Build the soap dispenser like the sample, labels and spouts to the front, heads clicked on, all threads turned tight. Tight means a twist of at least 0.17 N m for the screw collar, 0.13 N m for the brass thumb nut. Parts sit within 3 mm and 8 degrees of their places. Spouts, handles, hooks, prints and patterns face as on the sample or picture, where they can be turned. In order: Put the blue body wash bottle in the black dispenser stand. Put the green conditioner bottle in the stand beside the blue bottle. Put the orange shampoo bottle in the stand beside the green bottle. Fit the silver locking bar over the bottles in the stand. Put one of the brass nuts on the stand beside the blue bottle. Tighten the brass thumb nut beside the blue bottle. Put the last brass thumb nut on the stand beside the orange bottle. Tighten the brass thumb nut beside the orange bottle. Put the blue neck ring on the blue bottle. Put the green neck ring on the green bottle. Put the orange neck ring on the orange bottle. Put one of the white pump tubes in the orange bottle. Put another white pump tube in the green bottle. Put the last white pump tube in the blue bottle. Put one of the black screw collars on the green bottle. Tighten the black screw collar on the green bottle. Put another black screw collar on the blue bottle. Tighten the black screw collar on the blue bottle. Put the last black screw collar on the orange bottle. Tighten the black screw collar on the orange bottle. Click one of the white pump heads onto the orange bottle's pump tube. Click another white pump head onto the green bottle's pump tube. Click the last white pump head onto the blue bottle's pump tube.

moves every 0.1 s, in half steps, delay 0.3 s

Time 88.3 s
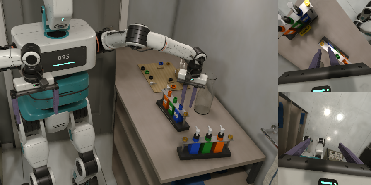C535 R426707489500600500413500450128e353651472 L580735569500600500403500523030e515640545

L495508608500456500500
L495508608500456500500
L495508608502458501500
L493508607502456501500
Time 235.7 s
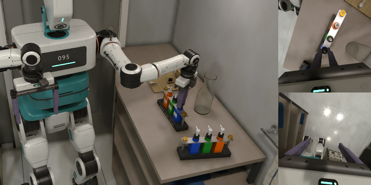C535 R426707489500600500413500450128e353652473 L575741569500600500558500582024e510679530

hold
L500500500500550500500
L500500500500598500500e498488499
L500500500500612500500
L500500500500614500500
L500500500500614500500
L500500500500614500500
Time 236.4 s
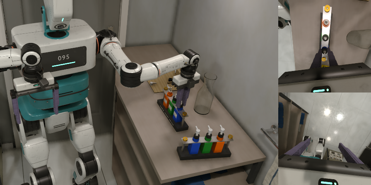C535 R426707489500600500413500450128e353651472 L575741568500600500597500526023e510677530

L500500500501616498500
L500500500501616498500
L500500500500614500500
L502500501500614500500
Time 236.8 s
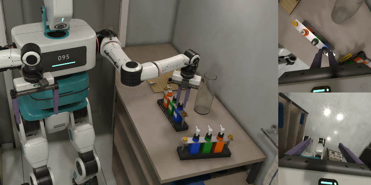C535 R426707489500600500413500450128e353652472 L575742568500600499587500451023e510677530

L502500501501614498500
L500500500501614498500
L500500500501616498500
L502502501501614498500
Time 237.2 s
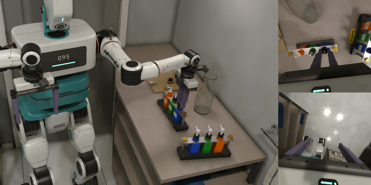C535 R426707489500600500413500450128e353652472 L575742568500600500518500402023e510676530

L502502501501602498500
L500502500500590500500
L499502502500572500500
L499502502500554500500
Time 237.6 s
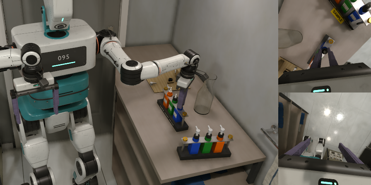C535 R426707489500600500413500450128e353652472 L575742568500600500435500424025e510675530

L499502502500530500500
hold
L502502501502506501500
hold
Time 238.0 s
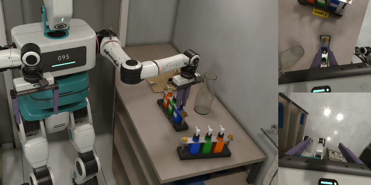C535 R426707489500600500413500450128e353652472 L575742568500600499415500448024e510675530

hold
L500502500500504500510
hold
hold
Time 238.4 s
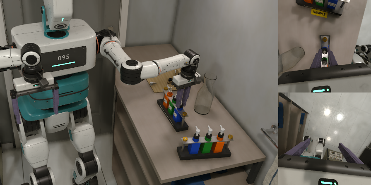C535 R426707489500600500413500450128e353652472 L575742568500600500414500448024e510675530

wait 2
L500500500
L500496500
L500484500
L501468503500498500500
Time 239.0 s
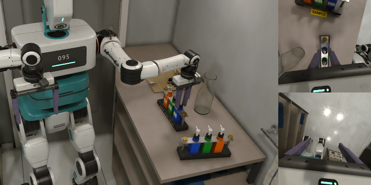C535 R426707489500600500413500450128e353652472 L575742568500600500414500449034e510675530

L500444513500488500500
L499430527500476500500
L498450554500454500500
L499480578500432500500
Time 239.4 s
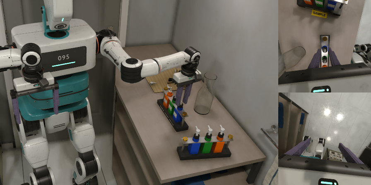C535 R426707489500600500413500450128e353652472 L575735570500600500416500446034e511671531

L500506589500422500500
L500520589500422500500
L500524589500424500500
L498526588500422500500
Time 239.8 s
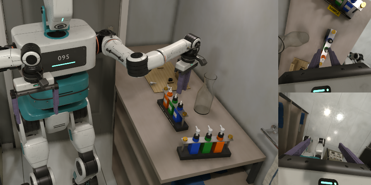C535 R426707489500600500413500450128e353652472 L574729588500600500456500410034e519668535

L500526589502422501500
L500524589502424501500
L498524588500424500500
L498526588500422500500
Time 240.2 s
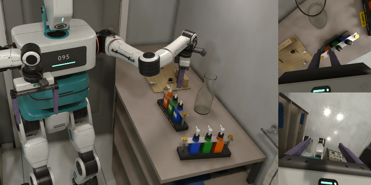C535 R426707489500600500413500450128e353652472 L574735607500600500514500401034e531672544

L500526589502422501500
L500524589502422501500
L498524586501422498500
L500524589501424498500
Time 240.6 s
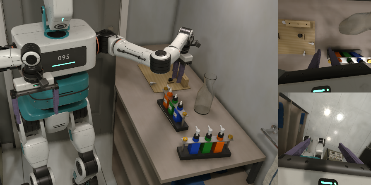C535 R426707489500600500413500450128e353652472 L573740627500600500568500427034e543675556

L500524589502424501500
L498526588502422501500
L499532584500424500500
L499536578500432500500
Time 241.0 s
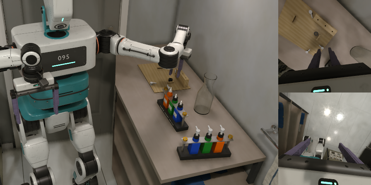C535 R426707489500600500413500450128e353652472 L573746647500600500597500478034e552677573

L500540551503456499500
L501542523503480499500
L500532506
L500518500500498500500
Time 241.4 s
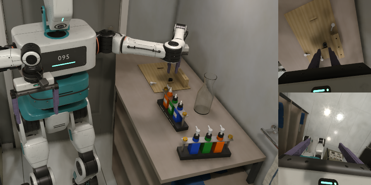C535 R426707489500600500413500450128e353652472 L573755661500600499598500520034e556679588

L501508498
L500502500
hold
L500500500
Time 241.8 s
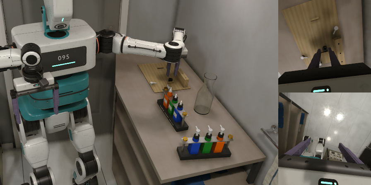C535 R426707489500600500413500450128e353652472 L573758661500600500598500522034e556681589

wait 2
L500508500
L500516500502502501500
L502526501
L503534499
L500530500501500498500
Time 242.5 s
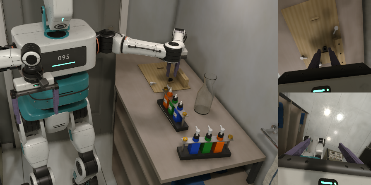C535 R426707489500600500413500450128e353652472 L573760661500600500598500521034e556681589

L500518500
L500508500
hold
hold
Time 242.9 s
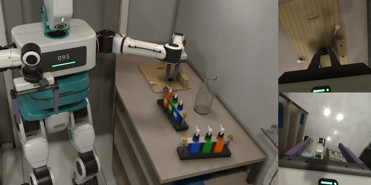C535 R426707489500600500413500450128e353652472 L573766661500600501598499521034e556683589

L500500500500500500486
hold
hold
hold
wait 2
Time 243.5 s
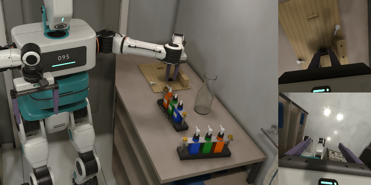C535 R426707489500600500413500450128e353652472 L573766661501600501598499521024e556683589

hold
L500500500500500500494
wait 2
L501486498
L500468494500494500500
L496450473500476500500e495490471
L492438449499458502500e489486446
L489436427499440502500e478480429
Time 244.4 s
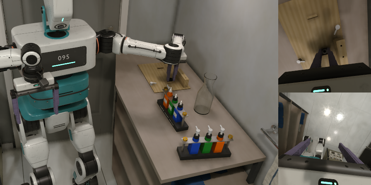C535 R426707489500600500413500450128e353652472 L573763661501600501597499523023e556682588

L486440415498428499500e471478416
L486442411498426499500
L488444411497424501500
L488446411497424501500
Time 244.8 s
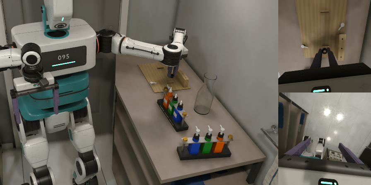C535 R426707489500600500413500450128e353651472 L571749646501600501579498561023e552678572

L486444411497424501500
L486442411497424501500
L488444411497424501500
L488444411499424502500e439476443
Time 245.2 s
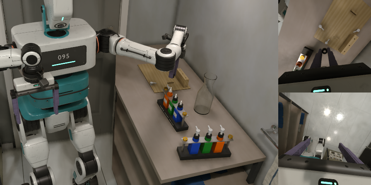C535 R426708489500600500413500450128e353651472 L569738628501600501539499592023e542674555

L488446411499424502500e435470448
L487456413497426501500e431462454
L490472423498432499500e441478463
L493500451498456499500e464506475
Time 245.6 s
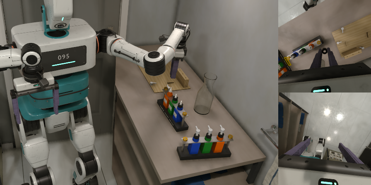C535 R426708489500600500413500450128e353652472 L565724606500600501474499597023e528669541

L498526482499482502500e489516490
L501530496e501514498
L502520501
L499510502
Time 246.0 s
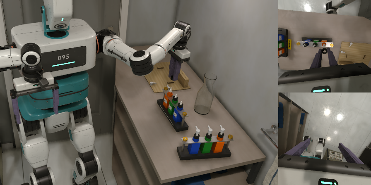C535 R426708489500600500413500450128e353651472 L564723595500600501444499583023e519668535

hold
hold
hold
hold
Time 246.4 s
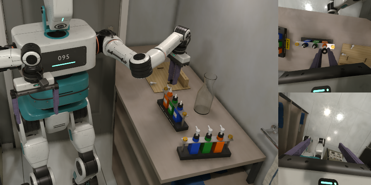C535 R426707489500600500413500450128e353651472 L564726595500600501443499582023e519670535

L500510500
L500520500
L502530501
L501534503
L499532502
L500528500
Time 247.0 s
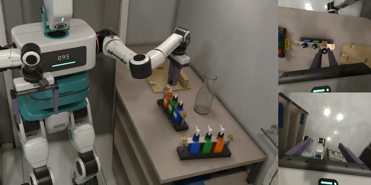C535 R426707489500600500413500450128e353651472 L564730595500600501443499582023e519672535

L500526500
L500526500
L500524500
L500520500
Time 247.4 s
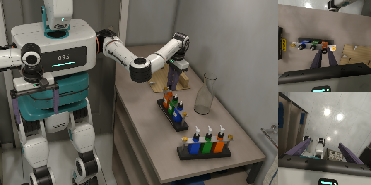C535 R426707489500600500413500450128e353651472 L564736595500600501443499582023e519676535

L500510500
hold
hold
L500502500501548498500
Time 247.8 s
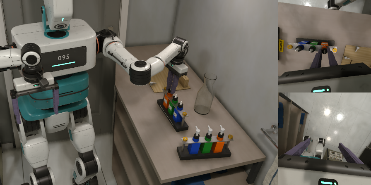C535 R426707489500600500413500450128e353651472 L564740595500600501443499582023e519678535

L500502500501598498500
L500502500500616500500
L502502501500616500500
L502502501500616500500
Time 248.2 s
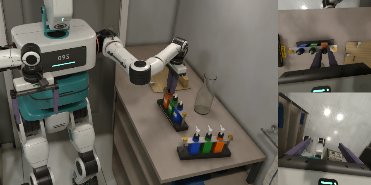C535 R426708489500600500413500450128e353652472 L564740595500600501487499599023e519677534

L500502500501618498500
L500502500501618498500
L500502500500616500500
L502502501500616500500
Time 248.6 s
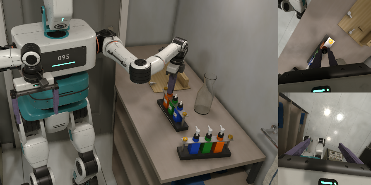C535 R426707489500600500413500450128e353651472 L564740595501600500560499580023e519676534

L502502501500618500500e501482503
L500502500501618498500
L500502500501616498500
L502502501500616500500
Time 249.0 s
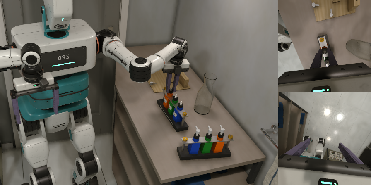C535 R426707489500600500413500450128e353652472 L564740595501600500600499503023e519673535

L502502501500616500500
L500502500500616500500
L500502500501616498500
L500502500501614498500
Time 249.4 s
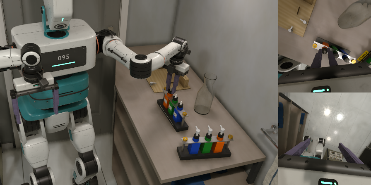C535 R426707489500600500413500450128e353652472 L564740595500600499565499424023e519670535

L500502500500614500500
L502502501502616501500
L502502501502616501500
L500502500500616500500
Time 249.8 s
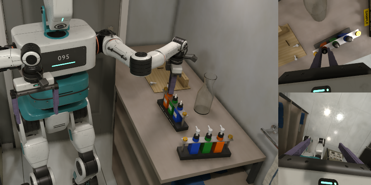C535 R426707489500600500413500450128e353652472 L564740595500600499472499404023e519667536

L500502500500616500500
L500502500501614498500e496474505
L500502500501610498500
L500502500500592500500
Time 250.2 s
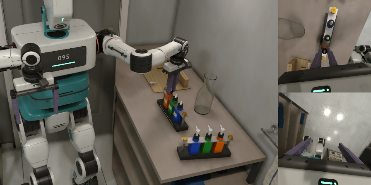C535 R426707489500600500413500450128e353651472 L564740595500600500413499451023e519664536

L502502501500566500510
L502502501500534500507
hold
L500502500501502498500
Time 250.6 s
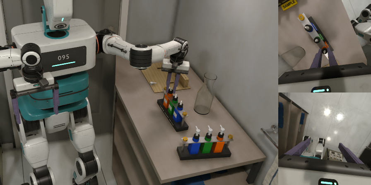C535 R426707489500600500413500450128e353651472 L564741595500600500402500518023e518660537

hold
hold
L500498500500490500500
L502498501500450500500
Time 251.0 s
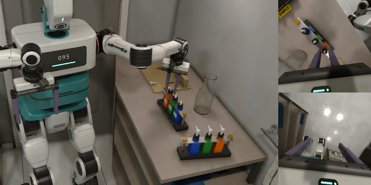C535 R426707489500600500413500450128e353651472 L564741595500600500403500523030e518660537

L502500501498408499500
L500502500498388499500
L499500502500386500500
L500500500500386500500
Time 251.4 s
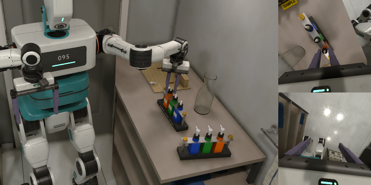C535 R426707489500600500413500450128e353651472 L564741595500600500401500486030e518661537

L500500500500384500500
L500500500500384500500
L500500500500386500500
L501500498498386499500
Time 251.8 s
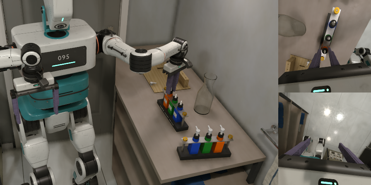C535 R426707489500600500413500450128e353651472 L564741595500600500458500409030e518666536

L500500500498386499500
L499500502500386500500
L500500500499384502500
L501500498500384500500
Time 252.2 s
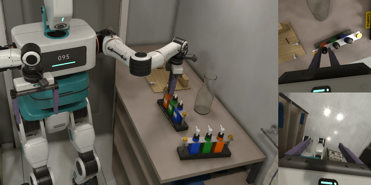C535 R426707489500600500413500450128e353651472 L564741595501600500532500405030e519669535

L500500500500386500500
L500500500500386500500
L500500500500386500500
L500500500498386499500
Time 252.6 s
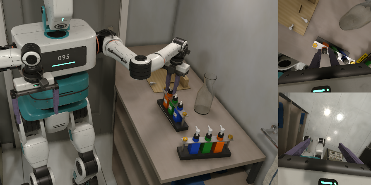C535 R426707489500600500413500450128e353651472 L564741595500600500597500476030e519672535

L500500500498388499500
L500502500499408502500
L500502500499436502489
L500500500500466500500
